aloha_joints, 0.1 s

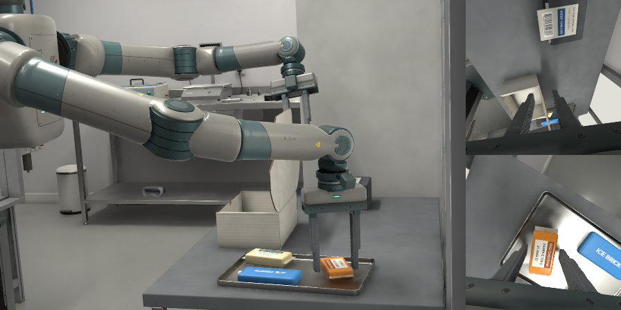R joints 69 15 -76 46 70 -82 -68, 772 -180 876, -1 0 -100, -99 -14 1, 70. L joints 78 49 -73 69 107 -83 -86, 714 344 1086, 4 -49 -87, 97 -20 16, 40. Torso joints 831. Base. Camera 687 -1629 1366, -8 98 -17, 100 7 -6
[1.364, 0.864, -1.274, 1.211, 1.868, -1.443, -1.502, 0.31, 1.199, 0.264, -1.331, 0.808, 1.214, -1.423, -1.188, 0.55, 0.831, 0.000, 0.000, 0.000]

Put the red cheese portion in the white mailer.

[1.364, 0.864, -1.274, 1.211, 1.869, -1.444, -1.502, 0.31, 1.193, 0.262, -1.332, 0.803, 1.209, -1.415, -1.190, 0.55, 0.831, 0.000, 0.000, 0.000]
